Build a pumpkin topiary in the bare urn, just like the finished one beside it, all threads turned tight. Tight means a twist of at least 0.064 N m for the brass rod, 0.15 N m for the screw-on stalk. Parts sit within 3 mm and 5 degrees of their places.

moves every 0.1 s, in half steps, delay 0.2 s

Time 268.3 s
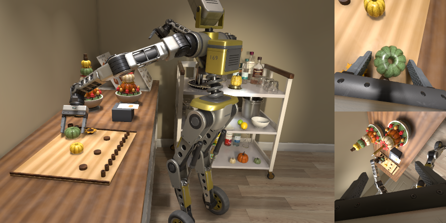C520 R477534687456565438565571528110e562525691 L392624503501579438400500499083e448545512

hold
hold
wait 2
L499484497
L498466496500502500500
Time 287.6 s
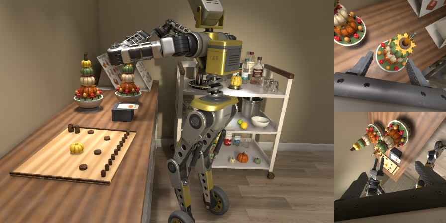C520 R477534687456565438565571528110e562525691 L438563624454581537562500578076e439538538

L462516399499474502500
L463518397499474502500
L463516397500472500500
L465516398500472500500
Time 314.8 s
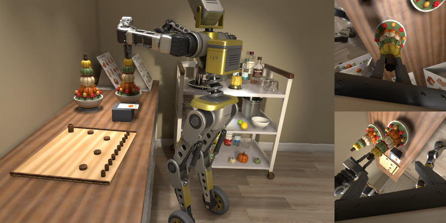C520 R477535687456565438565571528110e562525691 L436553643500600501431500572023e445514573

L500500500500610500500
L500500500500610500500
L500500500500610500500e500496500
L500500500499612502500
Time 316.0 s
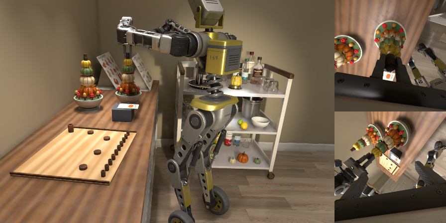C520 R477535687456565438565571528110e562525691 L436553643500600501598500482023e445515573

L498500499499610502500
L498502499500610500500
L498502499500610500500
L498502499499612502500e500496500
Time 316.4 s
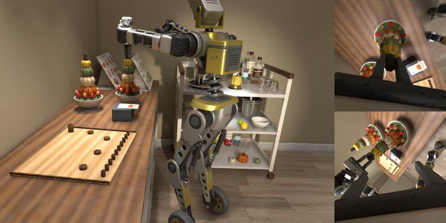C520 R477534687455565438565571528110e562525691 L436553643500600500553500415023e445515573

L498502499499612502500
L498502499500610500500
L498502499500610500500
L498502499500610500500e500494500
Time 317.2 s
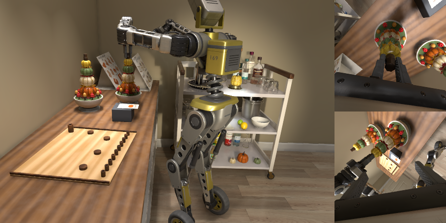C520 R477535687455565438565571528110e562525691 L436553643500600500413500451023e445515573

L500500500
hold
hold
hold
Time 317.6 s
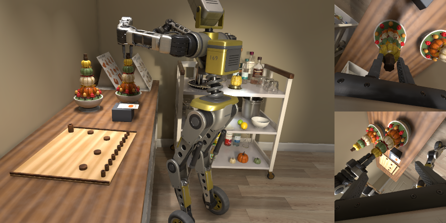C520 R477534687456565438565571528110e562525691 L436553643500600500411500455033e445515573

L500500500500452500500
L500500500500406500500
L502500501500392500500
L502500501500390500500e500496500
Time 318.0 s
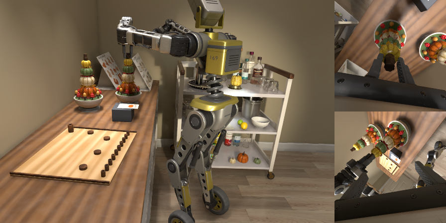C520 R477534687456565438565571528110e562525691 L436553643500600500425500434033e445515573

L500500500500390500500
L498500499500390500500
L500502500501390498500
L500500500500390500500e501494498
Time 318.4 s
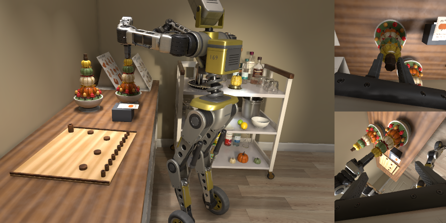C520 R477534687456565438565571528110e562525691 L436553643500600500498500400033e445515573

L500498500500390500500
L500498500500388500500
L500500500500388500500
L500500500501390498500
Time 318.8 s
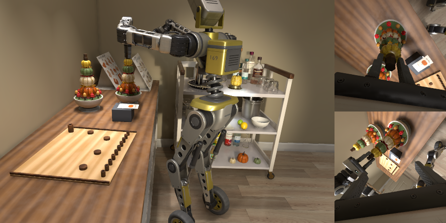C520 R477535687456565438565571528110e562525691 L436553643500600500573501431033e445515573

L500500500501390498500e499496497
L500500500500390500500
L500500500500390500500
L500500500500390500500
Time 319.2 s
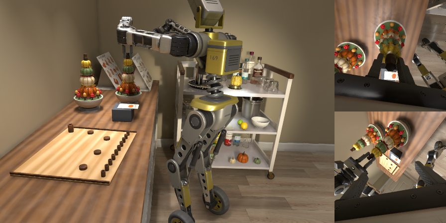C520 R477534687456565438565571528110e562525691 L436553643500600500600500509033e445514573

L500500500500390500500
L500500500501390498500e500494500
L500500500501390498500
L500498500500390500500
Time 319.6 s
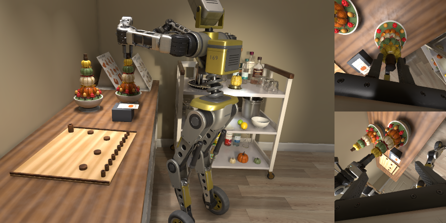C520 R477535687456565438565571528110e562525691 L436553643500600500561500580033e445515573

L500500500500390500500
L500500500500390500500
L500500500500390500500e500494496
L500500500500390500500
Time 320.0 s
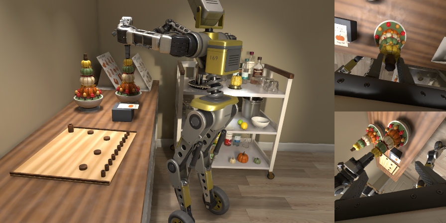C520 R477534687456565438565571528110e562525691 L436553643500600500482500598033e445515573

L500498500502388501500
L500500500503396499500
L500500500501436498500
hold
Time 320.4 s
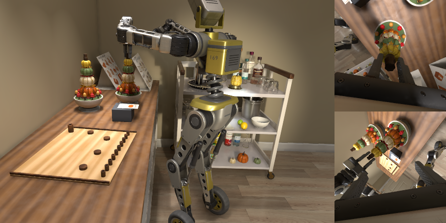C520 R477534687456565438565571528110e562525691 L436553643499600500415499552033e445515573

hold
L500500500500500500486
hold
hold
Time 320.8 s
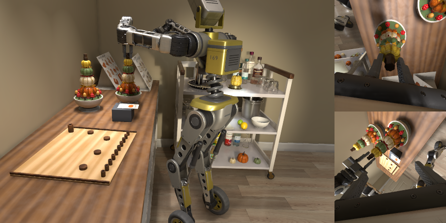C520 R477535687456565438565571528110e562525691 L436553643500600501407500536033e445515573

hold
L500500500500508500500
L500500500499546502495
L498500499499588502500e500496500
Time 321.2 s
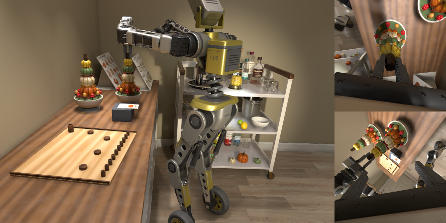C520 R477534687456565438565571528110e562525691 L436553643500600501407500536023e445515573

L500502500500606500500
L500502500500610500500
L500502500500610500500
L500502500500610500500e500494500
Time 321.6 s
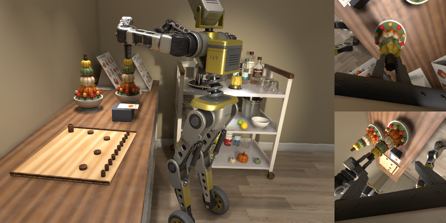C520 R477534687456565438565571528110e562525691 L436553643500600500447500585023e445515573

L500502500499612502500
L498502499499612502500
L498502499500610500500
L500502500500610500500
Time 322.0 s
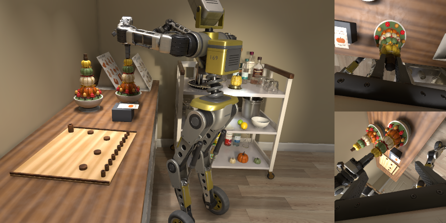C520 R477535687456565438565571528110e562525691 L436553643499600501529500596023e445514573

L500502500499610502500e500496500
L500502500499610502500
L498502499500610500500
L498502499500610500500
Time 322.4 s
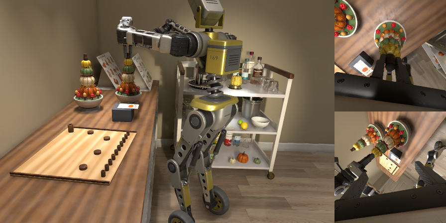C520 R477534687456565438565571528110e562525691 L436553643500600501590500543023e445514573

L498502499499610502500
L498502499499610502500e501496503
L498502499499612502500
L498502499499612502500
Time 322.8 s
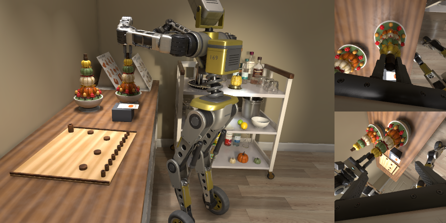C520 R477534687456565438565571528110e562525691 L436553643500600501593500462023e445515573

L500502500499610502500
L500502500500610500500e499496497
L500502500500610500500
L500502500499610502500
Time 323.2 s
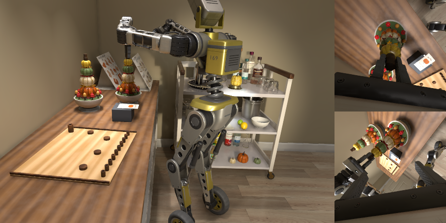C520 R477534687456565438565571528110e562525691 L436553643500600501534501406023e445515573

L500502500499610502500
L500502500500612500500
L500502500500612500500e500496500
L500502500499602502500
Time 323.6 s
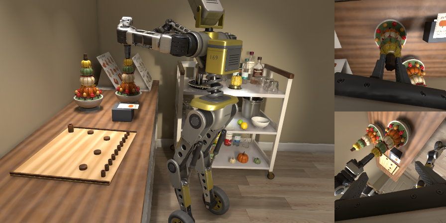C520 R477535687456565438565571528110e562525691 L436553643500600501453500412023e444515573

L498502499500564500500
L498502499500522500510
hold
L500500500500500500500
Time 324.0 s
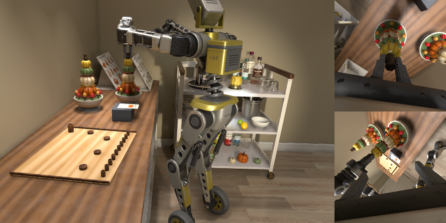C520 R477534687455565438565571528110e562525691 L436553643500600501411500454023e445515573

hold
hold
hold
L500500500500454500500
L500500500500406500500
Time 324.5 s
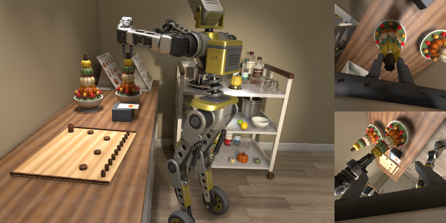C520 R477534687456565438565571528110e562525691 L436553643500600501411500454033e445515573

L500500500500390500500e501496503
L500500500501390498500
L500500500501390498500
L500500500500390500500
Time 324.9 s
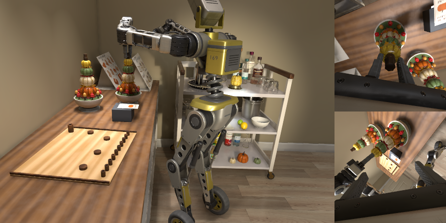C520 R477535687456565438565571528110e562525691 L436553643500600501467500406033e445515573

L500500500500390500500e500496500
L500500500500390500500
L500500500501390498500
L500500500501390498500
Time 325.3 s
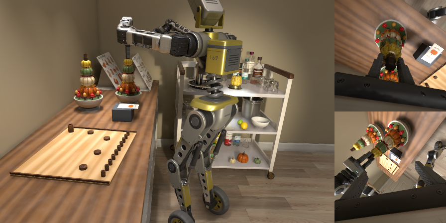C520 R477534687456565438565571528110e562525691 L436553643499600500548501412033e445515573

L498500499500390500500e500496500
L500500500500390500500
L500500500501388498500
L500500500501388498500e500498500
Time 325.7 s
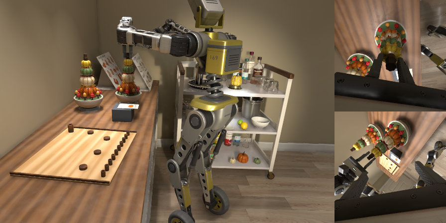C520 R477534687456565438565571528110e562525691 L436553643499600501597501477033e445515573

L500500500500390500500
L500500500500390500500
L502500501501390498500
L500500500501390498500e500494500
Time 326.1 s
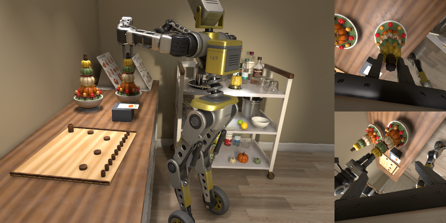C520 R477534687456565438565571528110e562525691 L436553643499600500582500557033e445515573

L500500500500390500500
L500500500500390500500
L500500500501390498500
L500500500501390498500
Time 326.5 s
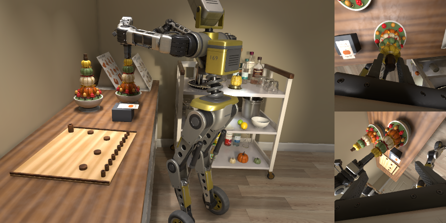C520 R477534687456565438565571528110e562525691 L436553643499600500513500599033e445515573

L500500500500390500500e500496496
L500500500500390500500
L500500500500390500500
L500502500501396498500
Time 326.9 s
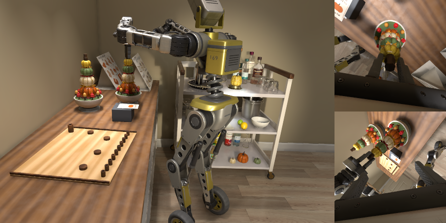C520 R477534687456565438565571528110e562525691 L436553643500600500435499576033e445514573

L500500500500436500500
L499500497500478500500
L500500500
L500500500500500500486
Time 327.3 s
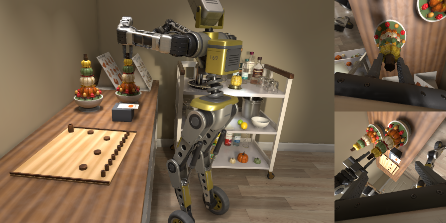C520 R477535687456565438565571528110e562525691 L436553643500600500407500536033e445515573

hold
hold
hold
L500500500500508500500
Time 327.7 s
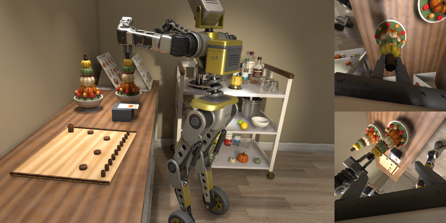C520 R477534687456565438565571528110e562525691 L436553643500600500407500535023e445515573

L500500500500546500500e500494500
L500500500500588500500
L500500500500606500500
L500500500500610500500
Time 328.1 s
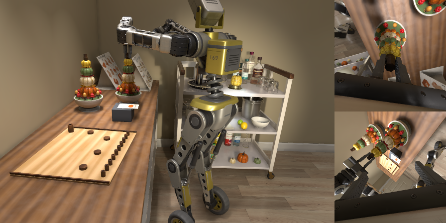C520 R477534687456565438565571528110e562525691 L436553643500600500424500565023e445515573

L500500500500612500500e500496496
L500500500499610502500
L500500500499610502500
L500500500500610500500
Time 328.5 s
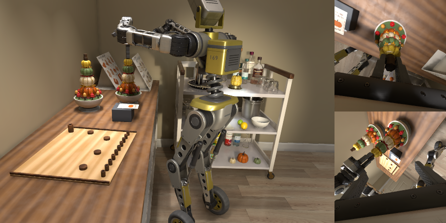C520 R477535687456565438565571528110e562525691 L436553643500600500497500600023e445515573

L500500500500610500500
L500500500500610500500e500496500
L500500500500612500500
L498500499500612500500
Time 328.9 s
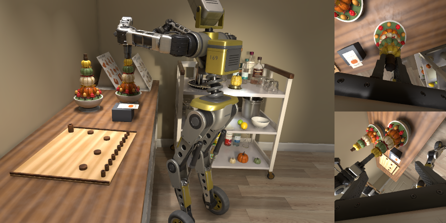C520 R477535687456565438565571528110e562525691 L436553643500600501572500569023e445515573

L498500499499610502500
L498500499499610502500e501496503
L498500499499610502500
L498500499499610502500
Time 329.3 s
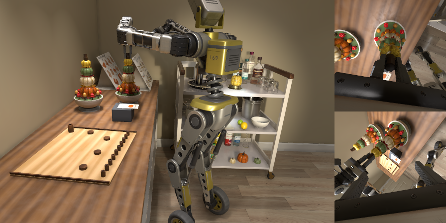C520 R477534687455565438565571528110e562525691 L436553643500600500600500492023e445515573

L498500499500610500500
L498500499500610500500e499496497
L498500499501610503500
L498500499501610503500
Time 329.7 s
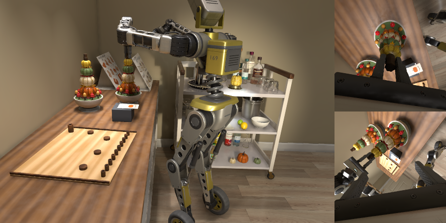C520 R477534687456565438565571528110e562525691 L436553643500600500561500421023e445515573

L498500499500610500500
L498500499500612500500e500496500
L498500499499612502500
L498500499499610502500
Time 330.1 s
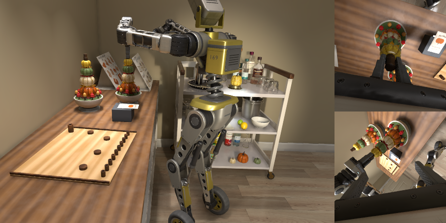C520 R477535687456565438565571528110e562525691 L436553643500600501482501402023e445515573

L498500499500610500500
L498500499500602500500
L498500499500564500500e500494500
L498500499500522500510
